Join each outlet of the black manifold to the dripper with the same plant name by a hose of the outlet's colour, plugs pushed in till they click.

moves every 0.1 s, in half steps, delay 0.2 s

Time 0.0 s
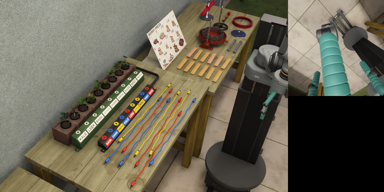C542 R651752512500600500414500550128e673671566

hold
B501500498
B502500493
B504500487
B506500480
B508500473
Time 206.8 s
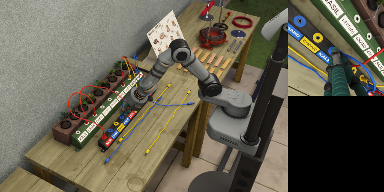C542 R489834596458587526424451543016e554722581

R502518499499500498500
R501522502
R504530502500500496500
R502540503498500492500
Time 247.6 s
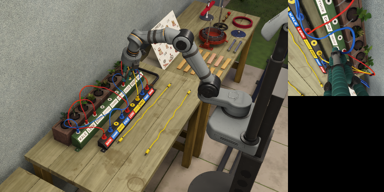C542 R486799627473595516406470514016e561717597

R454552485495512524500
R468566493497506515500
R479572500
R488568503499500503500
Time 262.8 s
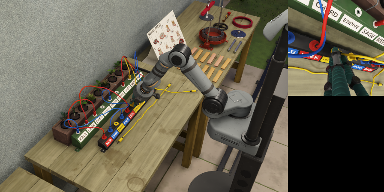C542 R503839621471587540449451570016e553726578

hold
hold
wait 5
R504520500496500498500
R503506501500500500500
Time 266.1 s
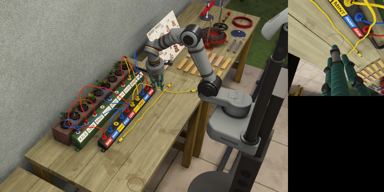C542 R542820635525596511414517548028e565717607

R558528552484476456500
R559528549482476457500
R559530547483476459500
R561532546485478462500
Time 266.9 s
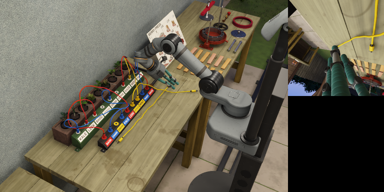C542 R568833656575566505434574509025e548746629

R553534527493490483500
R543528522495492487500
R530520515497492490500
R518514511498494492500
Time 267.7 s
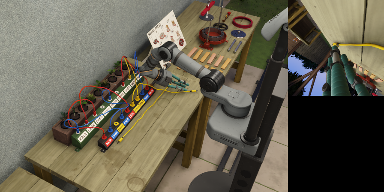C542 R584844665586550510451587494025e548759637

hold
R504502500
R514504501
R527508503
R535514505499502498500
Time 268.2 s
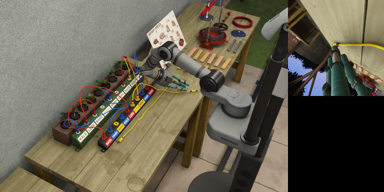C542 R585844665586550510450587495025e548759637

R537518504
R533518504
R523518503
R514518501
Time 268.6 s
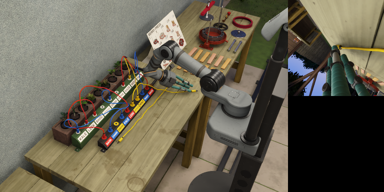C542 R592847666587549509451587495025e550760641

R507514500
R505508501500500500481
R503508501
hold
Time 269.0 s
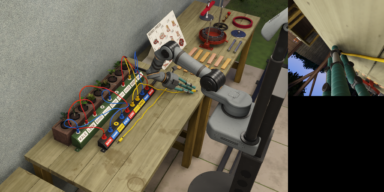C542 R595850666587549509451587495025e551761642

R503506505
hold
hold
hold
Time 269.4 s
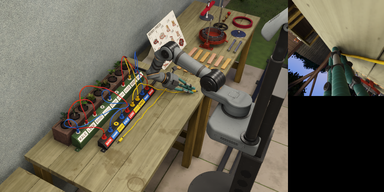C542 R595851666587549509451587495017e551762642

hold
hold
hold
hold
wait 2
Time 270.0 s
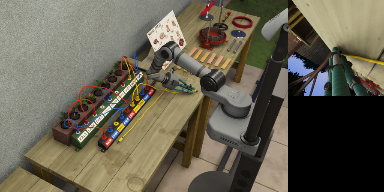C542 R595851666587549509451587495016e551762642

R502498503
R502488503
R495474499500500504500
R482462492502502508500
R466452485504504511500
R450444481504506514500
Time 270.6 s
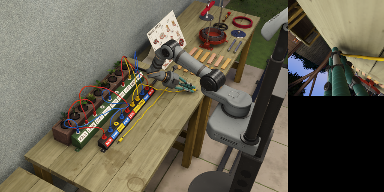C542 R595847666585551509449586495016e552755640

R434440474502508520500
R421442467504508523500
R410444464506508527500
R406444462506510527500
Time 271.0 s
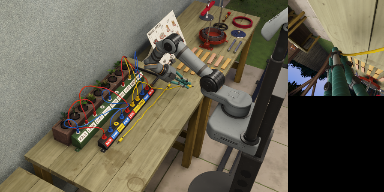C542 R582834661578562507437578500016e553741632

R406444462505510529500
R408446461505510529500
R410446460504510528500
R408446461504510528500
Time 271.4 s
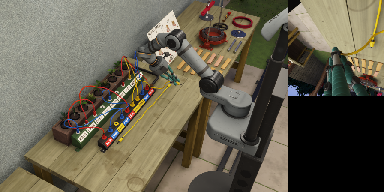C542 R562822653563577506422562509016e556730621

R409448463505510529500
R411448462505508529500
R410452460505510529500
R409458458506510531500
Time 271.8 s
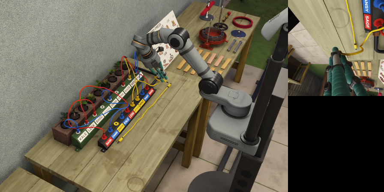C542 R541810644545589506412544517016e557725613

R409464458506510531500
R408472456507510533500
R407480455506510534500
R406488453507510535500
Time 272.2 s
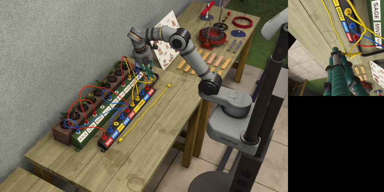C542 R521801635524597508406522525016e557722605

R406494453508510537500
R406496450508510537500
R406498450507510535500e500490452
R406500450507510535500
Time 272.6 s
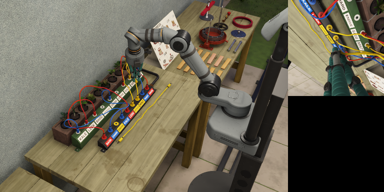C542 R500798625499599512406495534016e557720597

R406502450508510537500
R410504453508510537500
R419512459506510531500
R429524465506508527500
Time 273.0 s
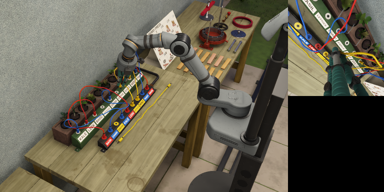C542 R479798614474595519414469540016e555719587

R442540476505504520500
R456552484502502515500
R472564495502502511500
R484572505
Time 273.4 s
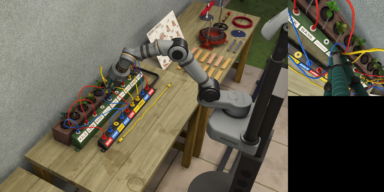C542 R465804606460588524423453543016e550723581

R491566505
R496554505
R498538504
R499522503
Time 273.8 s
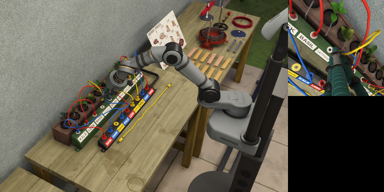C542 R461818607457587525425450543016e544728581

R499510503
R501504502
hold
hold
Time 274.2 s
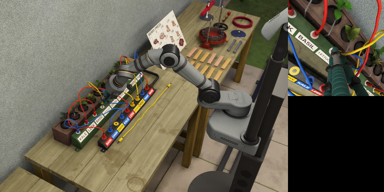C542 R461823607457587525425450543016e543729581

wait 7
R499506503
R499514505
R499516505
R501514502
